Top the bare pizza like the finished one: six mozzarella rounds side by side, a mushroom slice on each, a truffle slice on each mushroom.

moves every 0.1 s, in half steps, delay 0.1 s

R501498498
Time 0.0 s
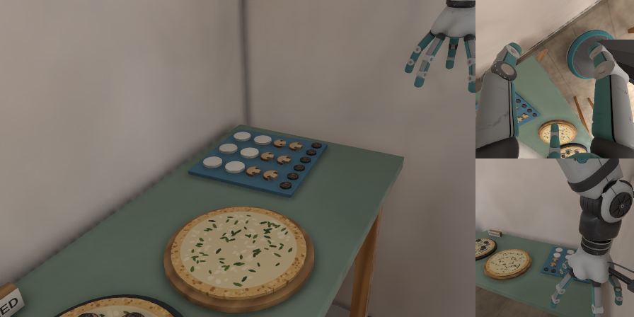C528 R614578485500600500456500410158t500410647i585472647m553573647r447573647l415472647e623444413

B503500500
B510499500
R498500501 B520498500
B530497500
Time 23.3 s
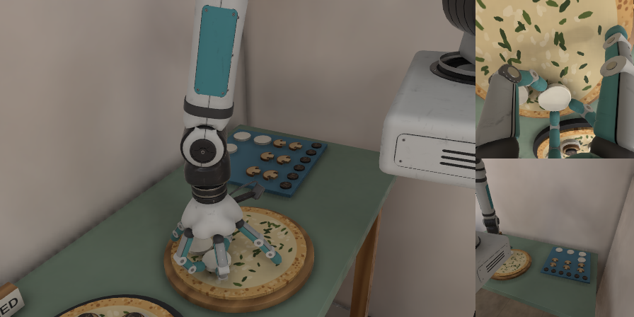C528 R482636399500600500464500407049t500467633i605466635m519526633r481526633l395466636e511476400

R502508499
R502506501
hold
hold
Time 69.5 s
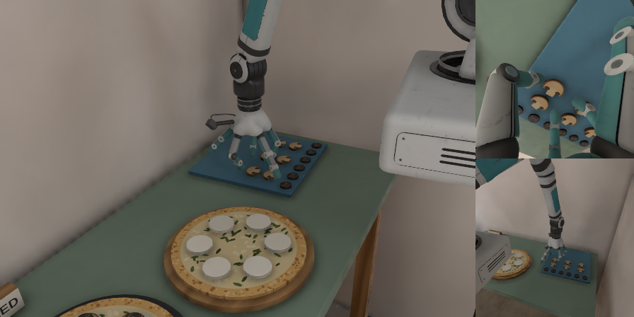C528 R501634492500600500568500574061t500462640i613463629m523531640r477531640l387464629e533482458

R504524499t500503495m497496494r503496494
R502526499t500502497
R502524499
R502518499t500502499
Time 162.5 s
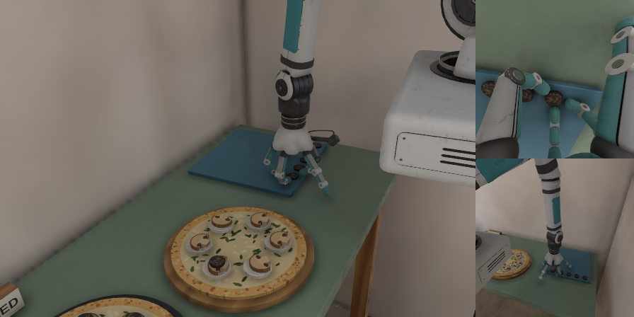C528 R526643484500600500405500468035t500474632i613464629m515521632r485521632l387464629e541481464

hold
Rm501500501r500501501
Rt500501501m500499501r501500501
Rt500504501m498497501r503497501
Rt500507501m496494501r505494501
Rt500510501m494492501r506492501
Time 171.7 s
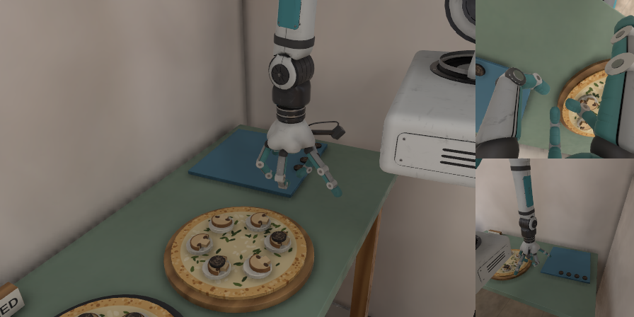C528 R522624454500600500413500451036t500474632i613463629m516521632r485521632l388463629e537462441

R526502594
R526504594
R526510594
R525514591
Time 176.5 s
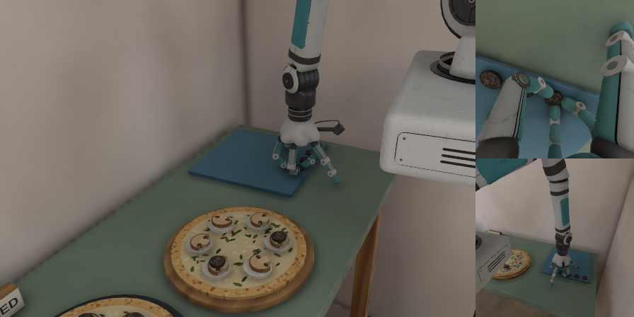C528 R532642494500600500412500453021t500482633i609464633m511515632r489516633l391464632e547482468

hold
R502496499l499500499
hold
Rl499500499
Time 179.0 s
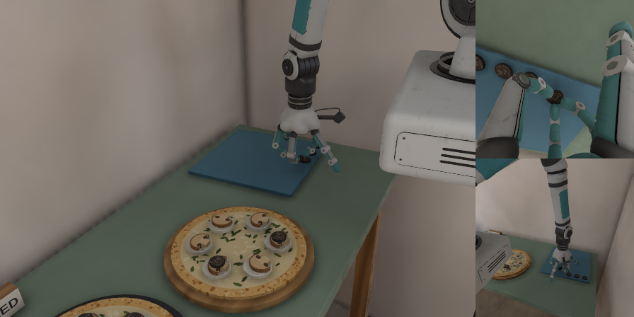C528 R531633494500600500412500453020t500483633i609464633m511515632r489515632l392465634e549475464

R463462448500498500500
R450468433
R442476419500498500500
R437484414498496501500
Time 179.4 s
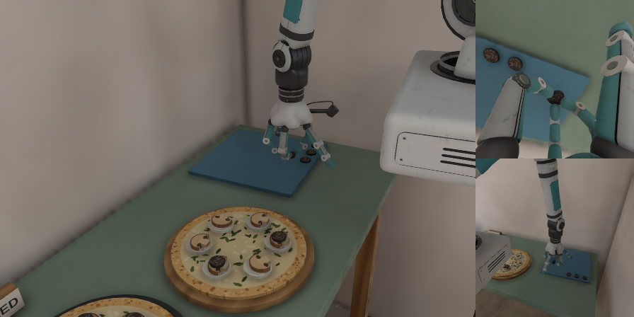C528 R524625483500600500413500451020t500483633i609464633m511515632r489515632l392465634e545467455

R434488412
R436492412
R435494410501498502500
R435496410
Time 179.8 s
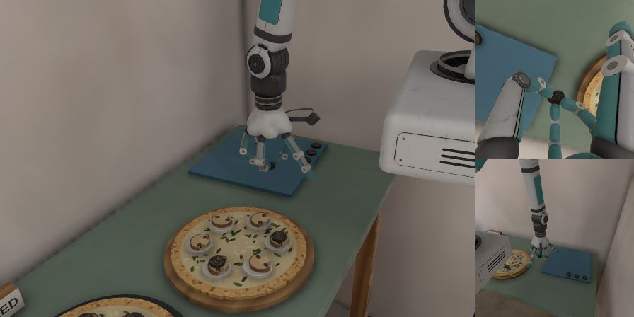C528 R509623464500600500413500450020t500483633i609464633m511515632r490515632l392465634e535464442

R436498412498496501500
R434500412
R434504412498498501500
R434506412
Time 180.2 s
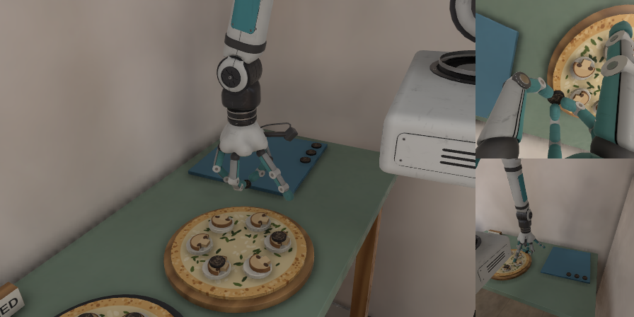C528 R494623445501600500415501448020t500483633i609464633m511515632r490515632l392465634e526464429

R437510414499498502500
R437516416499496502500
R447522428
R457526443
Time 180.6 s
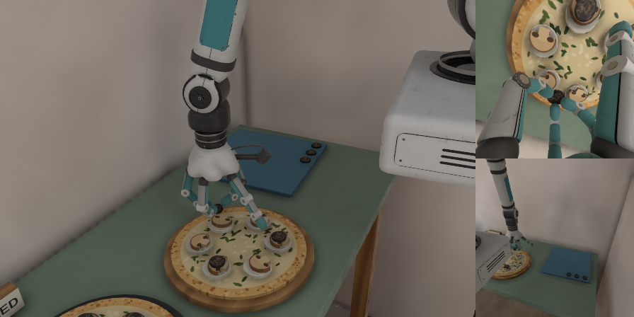C528 R480625425500600500416500446020t500483633i609464633m511515632r490515632l392465634e518469416

R473528462498498501500
R485528477
R493522490
R499514496
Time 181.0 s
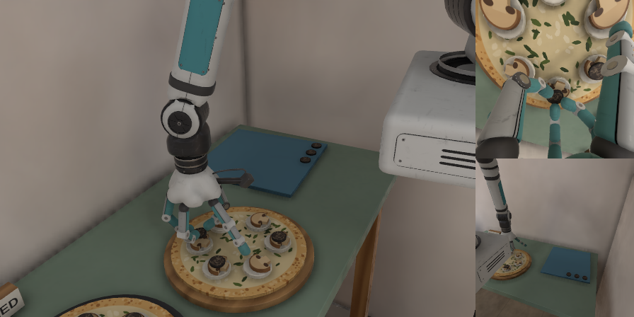C528 R473632416500600500416500445020t500483633i609464633m511515632r490515632l392465634e512475411

R502508499
R502504501
R502502501
hold
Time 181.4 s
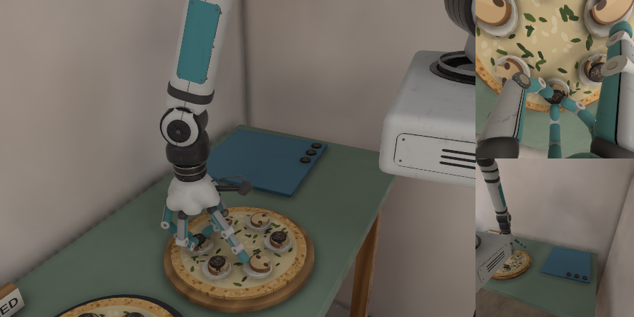C528 R472634415500600500416500445020t500483633i609464633m511515632r490515632l392465634e511477410

hold
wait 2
R503498503
hold
R503500503
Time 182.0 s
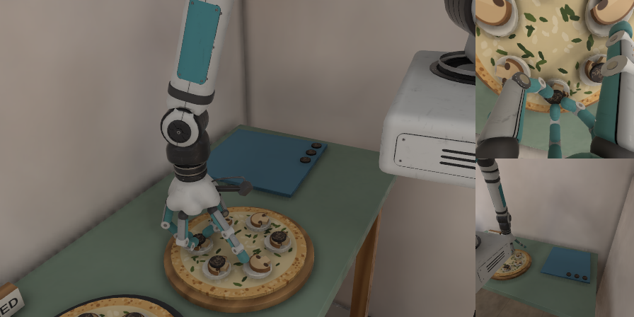C528 R472635415500600500416500445020t500483633i609464633m511515632r490515632l392465634e511477411

hold
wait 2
R502498501t500500499l496499497
R502496501t500497499i501500499m502503500r498502500
R502490501t500493500i503499497m504505500r496505500l496499496
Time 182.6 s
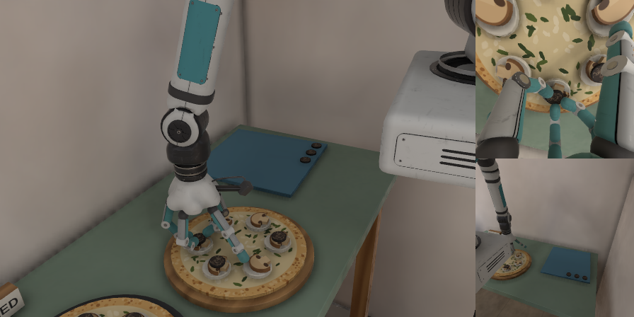C528 R472634416500600500416500445021t500482632i609464633m511515632r489515632l390465632e511477411

R502484501t500492500i504499497m504506500r495506500l497499497
R508474506
R515468517
R529466536
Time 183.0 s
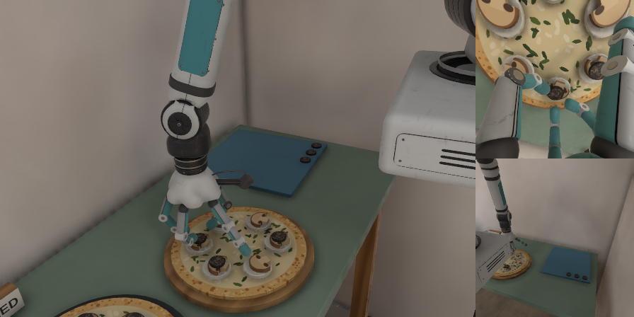C528 R473631417500600500416500445035t500474632i612464630m515520632r485521632l387464629e513475411

R542468555
R553474570i502499498
R560480581
R565486584
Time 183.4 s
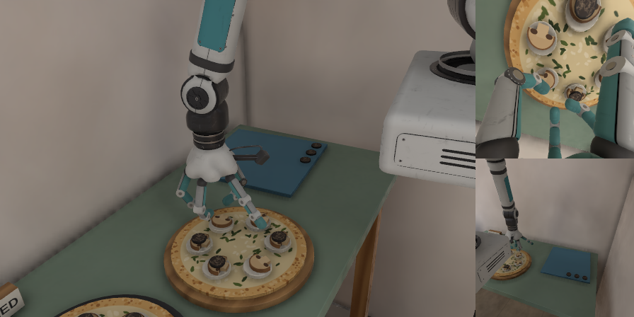C528 R482625429500600499416499445036t500473632i612464630m515521632r485521632l387464629e519468418

R565490584i500500499
R565494584
R563494586i501500499
R565496586i502499498
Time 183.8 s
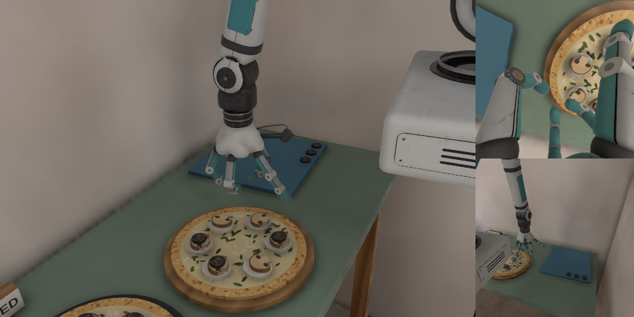C528 R496623448500600499416499445036t500473632i610464632m515521632r485521632l387464629e527465430

R565498586502502499500i502499498
R563500584i503499497
R563500584
R565502584
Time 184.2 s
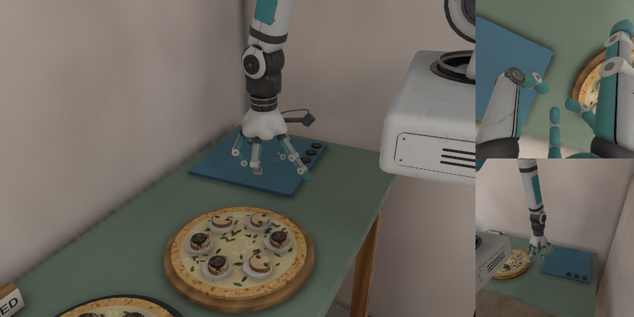C528 R509623467500600499416499446036t500473632i611464631m515521632r485521632l387464629e535464442

R565502586
R563504584
R563508584
R562512582
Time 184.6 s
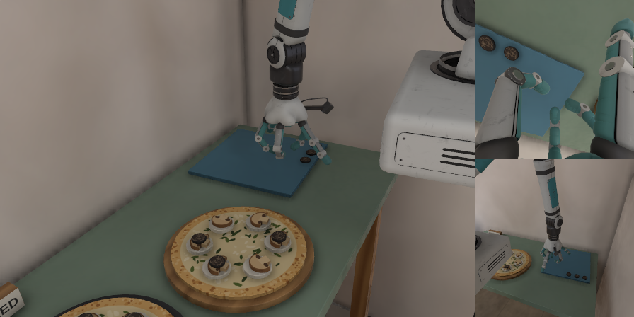C528 R523624485500600499416499446036t500473632i611464631m515521632r485521632l387464629e545466454

R562516580
R552522568
R542528553
R526530534502502499500
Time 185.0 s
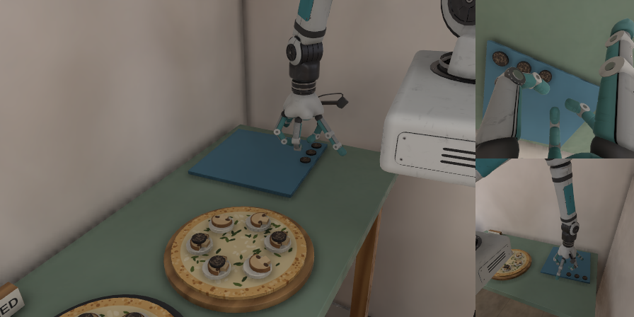C528 R535628502500600499416499446036t500473632i611464631m515521632r485521632l387464629e553472464

R514528519
R506518507
R502510499
hold
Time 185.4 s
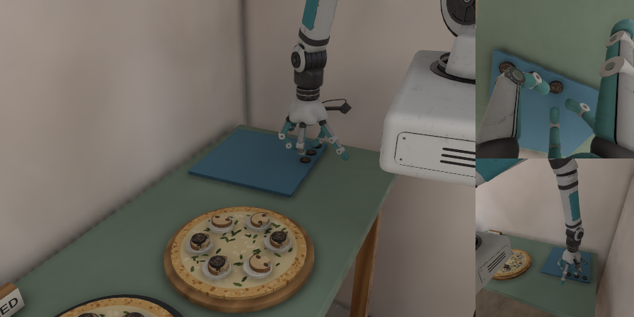C528 R538634506500600500415500447036t500473632i611464631m515521632r485521632l387464629e555477469

hold
R501498498
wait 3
R501498498
R501498496
hold
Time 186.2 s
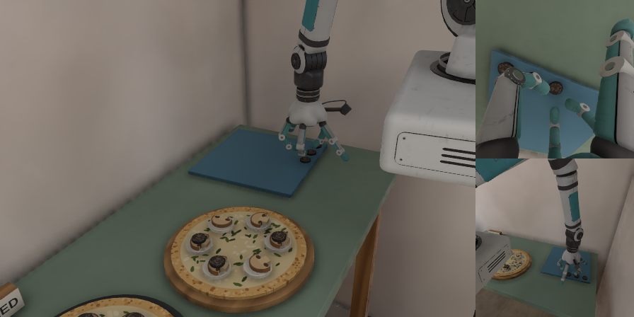C528 R538634506500600500415500447036t500473632i611464631m515521632r485521632l387464629e555478469

hold
hold
R499516498
R497532497
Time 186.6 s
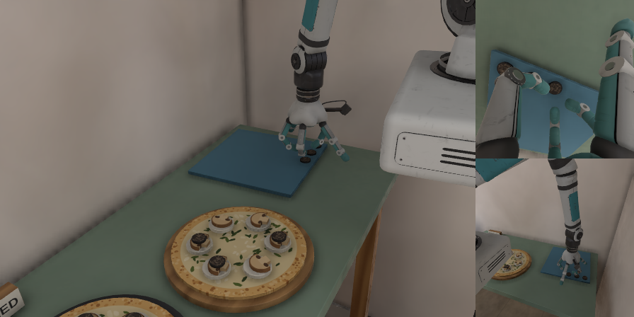C528 R538635505500600500415500447036t500473632i611464631m515521632r485521632l387464629e555478469

R499534496
R499524498
R501518498
R501514498
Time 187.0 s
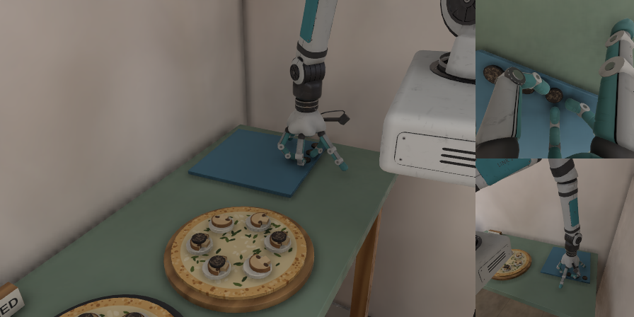C528 R537641505500600500415500447036t500473632i611464631m515521632r485521632l387464629e553483472

hold
Rt500500501r500500501
Rm501500501
hold
Rt500501501m500499501r500499501
Rt500504501m498496501r502496501
Rt500508500m495494500r504494500
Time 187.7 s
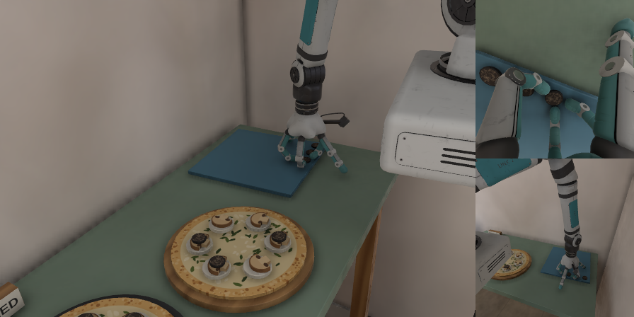C528 R537642505500600500415500447035t500475632i611464631m515520632r485521632l387464629e553484473

Rt500510500m494492500r506492500
Rt500500499i501500499m499500500r501500500l501500501
Rt500499500m499499500r501499500l502500502
Rt500501499i500501500l503501503
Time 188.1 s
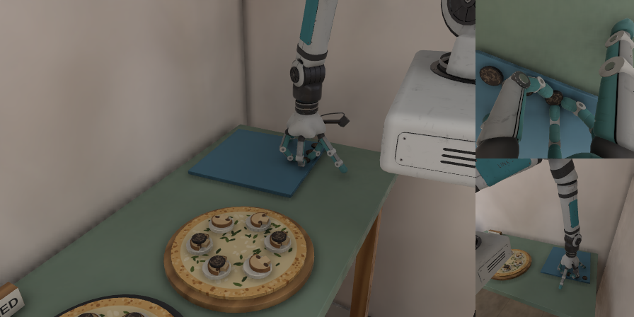C528 R537642505500600500415500447023t500480632i611464631m511515632r488516632l387464629e553484472

Rt500502500l502501502
Ri501499499r501499500
Ri502499498m499499500
hold
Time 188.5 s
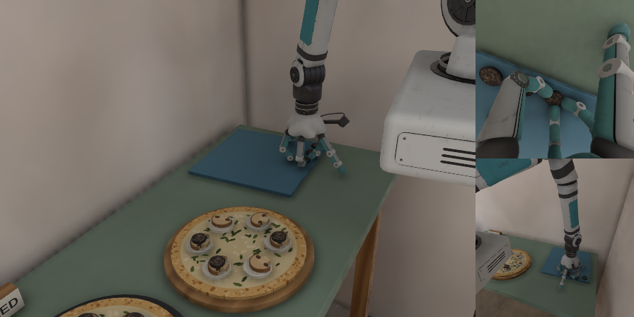C528 R537642505500600500415500447023t500481632i609465633m511515632r488516632l390464632e553484473

hold
R502498499i499500500
Ri498500501
R502496499
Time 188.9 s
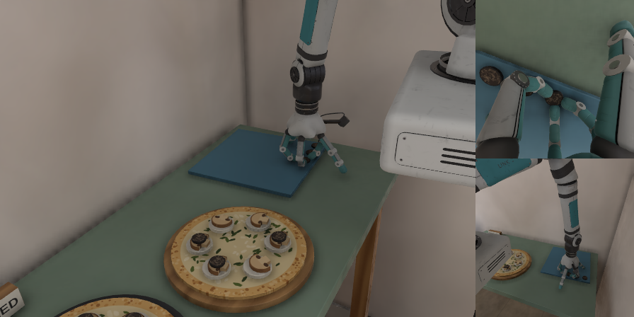C528 R537642505500600500415500447023t500481632i609465632m511515633r488516633l390465632e553484472

hold
R501496498
hold
R501496498
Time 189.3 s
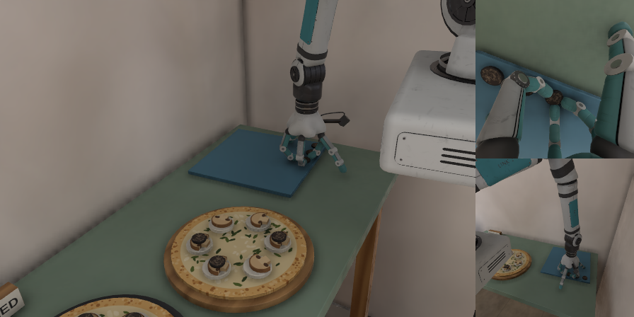C528 R537642505500600500415500447022t500481632i608465633m511515633r488515633l390465632e553484472

hold
R502496499
hold
R501496498
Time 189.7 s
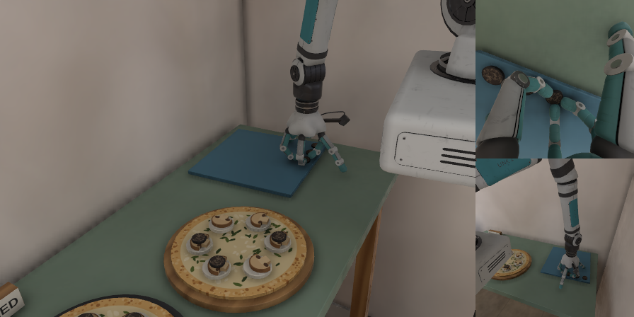C528 R537641505500600500415500447022t500481632i608465633m511515633r489515633l390465632e553484472

R501496498
hold
R499496498
R499494498
R502494499
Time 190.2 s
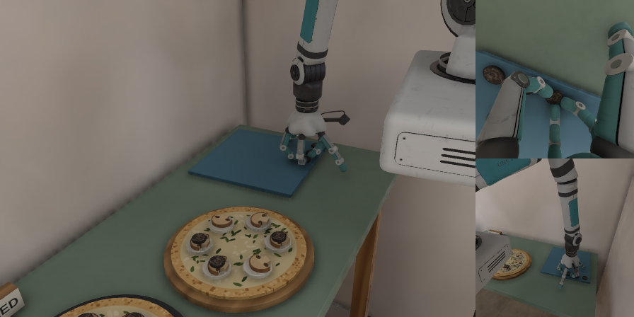C528 R537641505500600500415500447022t500481632i608465633m511515633r489515633l390465632e553483472

R502494499
R501490498
R501486498
R502480499
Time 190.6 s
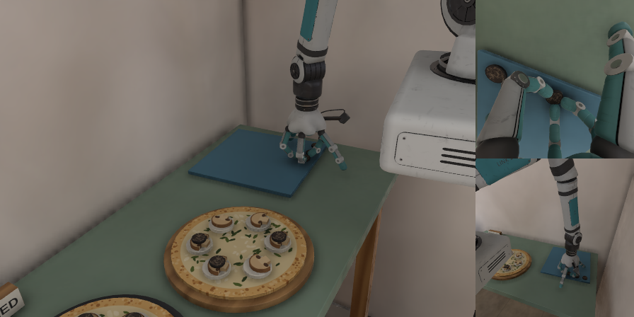C528 R537640505500600500415500447022t500481632i608465633m511515633r489515633l390465632e553482471

R502476499
R501484498
hold
hold
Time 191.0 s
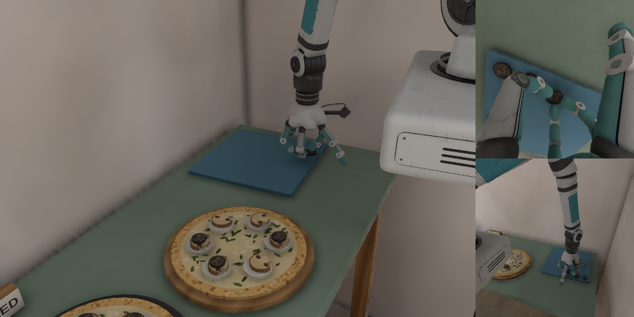C528 R538636505500600500415500447022t500481632i608465633m511515633r489515633l390465632e554479470

hold
R499486498500496500500
R498474494500494500500
R493464481500492500500
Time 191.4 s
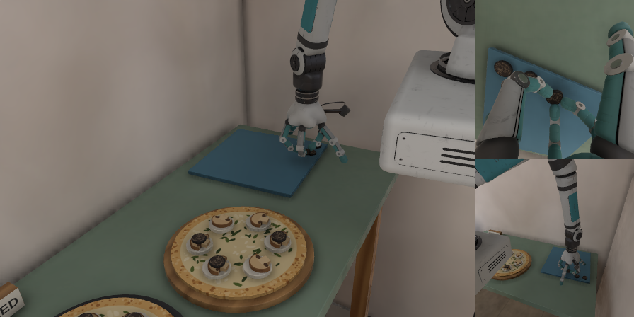C528 R537634505500600500416500445022t500481632i608465633m511515633r489515633l390465632e554478469

R486458464500488500500
R476460444500486500500
R468468428500486500500
R460478416500488500500
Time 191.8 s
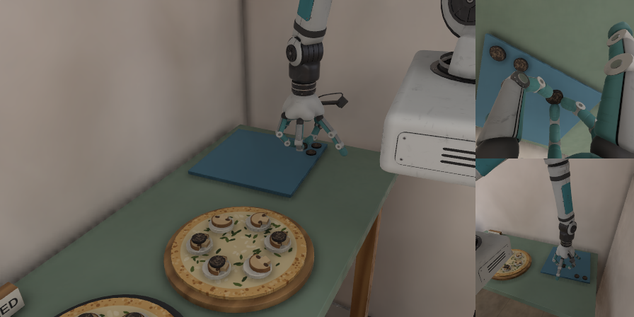C528 R532626494500600500422500437021t500481632i608465633m511515633r489515633l390465632e551468460

R458484408500488500500
R457490404498486501500
R457492404498486501500
R457496404498488501500
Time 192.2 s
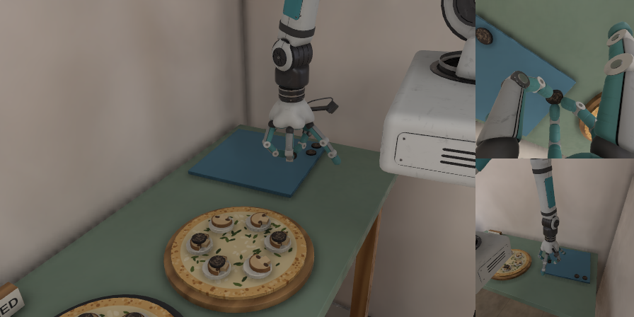C528 R523623476500600500428500431021t500481632i608465633m511515633r489515633l390465632e545464452

R457498404501488502500
R457502404501486502500
R457504406498486501500
R457510406498488501500
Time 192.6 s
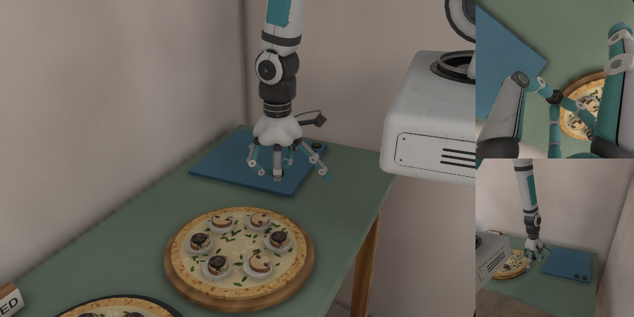C528 R512624452500600500436500423021t500481632i608465633m511515633r489515633l390465632e533462437

R458516410498488501500
R464522423498486501500
R471526440499488502500
R482528459501490502500
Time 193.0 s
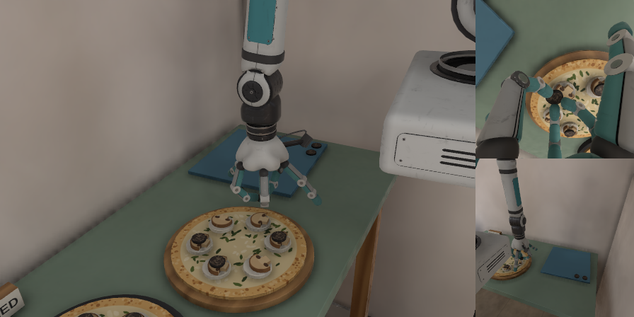C528 R505628436500600500443500418021t500481632i608465633m511515633r489515633l390465632e526465429

R492528477500492500500
R497522488498494501500
R499514496498496501500
R502508499
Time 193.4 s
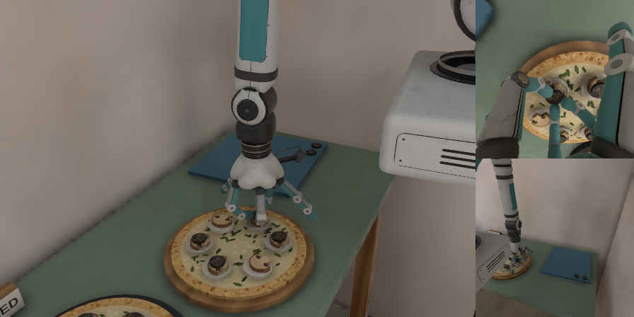C528 R502633431500600500448500415021t500481632i608465633m511515633r489515633l390465632e520470425

R502504501500498500500
R502502501
hold
hold
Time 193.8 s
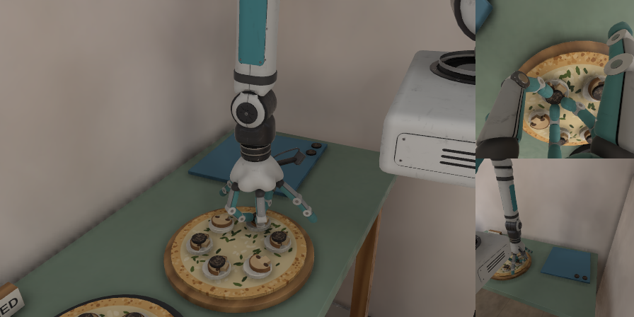C528 R502635431500600500449500414021t500481632i608464633m511515633r489515633l390465632e519471426

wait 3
R505500503
hold
hold
R502498501
hold
Ri501500500
R502498501t500497500i502500498m502502500r499502500l499499498
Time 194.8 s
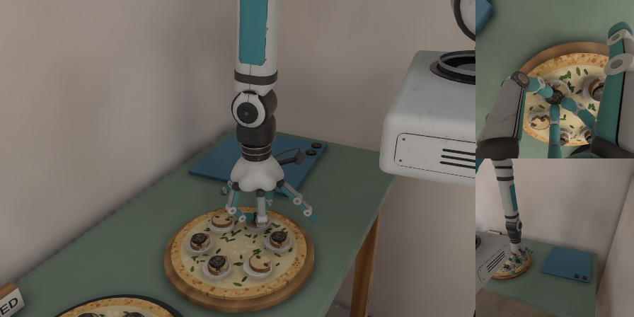C528 R503635432500600500449500414021t500481632i608465633m511515633r489515633l390465632e519472426

R502494501t500494500i503499497m504505500r497505500l498499497
R502488501t500494500i502499498m504506500r496505500l496499496
R504480505t500496500r497504500l498499498
R508470512
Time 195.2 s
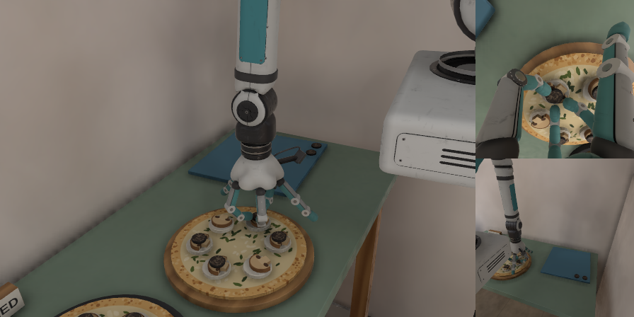C528 R503633432500600500449500414033t500475632i609464632m514519632r486520632l391465633e520470426

R517464531m501501500l498499498
R528466555l496499496
R539472574500502500500i501500499l496499496
R546478589
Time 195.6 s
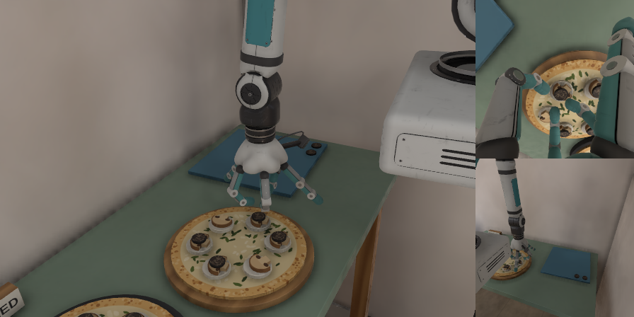C528 R506627439500600500449500414036t500474632i612463630m515521632r485521632l391465633e526465429

R550484598l498499498
R551490600i502500498
R551494600
R551496600502502499500l496499496
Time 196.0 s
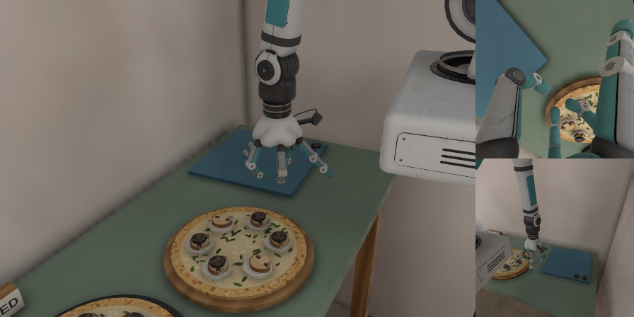C528 R516623459500600499448499415036t500474632i611464631m515521632r485521632l391465633e537463442

R550498598i503499497
R552498598
R550500598
R550500598
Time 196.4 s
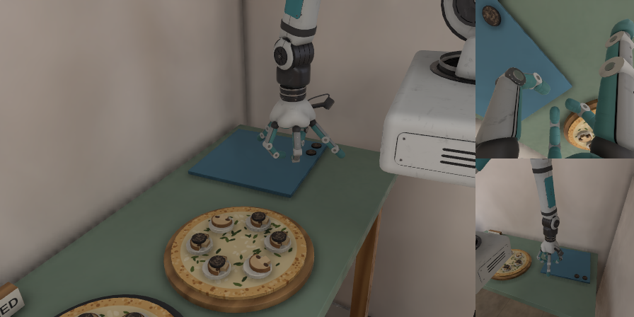C528 R527623481500600500447500415036t500474632i611464631m515521632r485521632l391465633e547464454

R550504598500502500500
R550506598
R550508598
R548512597
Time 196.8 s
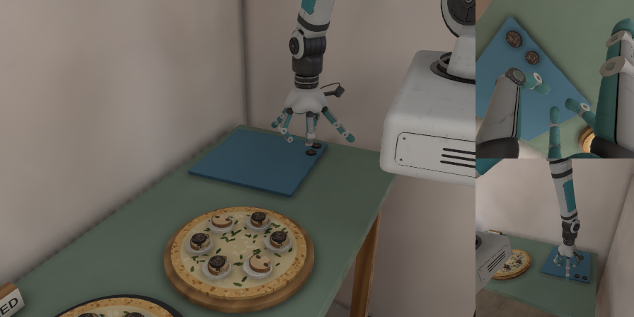C528 R539624506500600499446499416036t500474632i612464630m515521632r485521632l391465633e558471466

R545518587502502499500
R539526572
R527528553
R517528531
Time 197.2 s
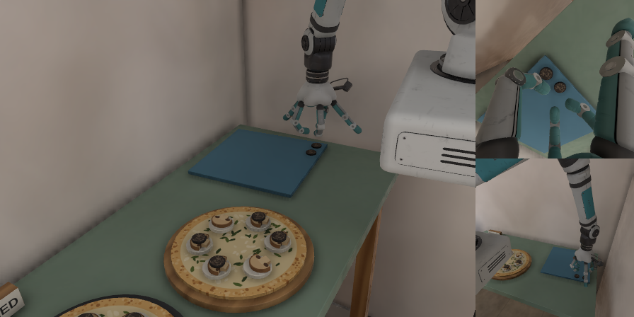C528 R547628522500600499446499416036t500474632i612464630m515521632r485521632l391465633e563478473

R508522512
R503514503
R502506499
hold
